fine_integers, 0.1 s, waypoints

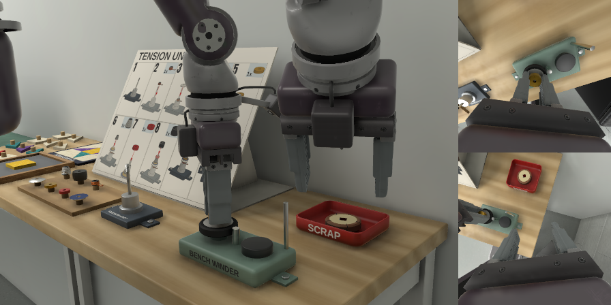R 375 -326 142, 42 21 -88, 44 -90 0, 66. L 374 -141 63, 0 1 -100, -56 -83 -1, 24. Base. Camera -20 -567 280, 68 69 -24, 70 -71 -4
37482,-32557,14179,-28692,-6636,-7201,6623,37415,-14131,6320,-29954,9176,100,2409,0,0,0

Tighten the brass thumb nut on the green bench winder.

37421,-32659,14195,-28675,-6646,-7198,6623,37382,-14094,6323,-30021,9026,188,8,-4,7,0
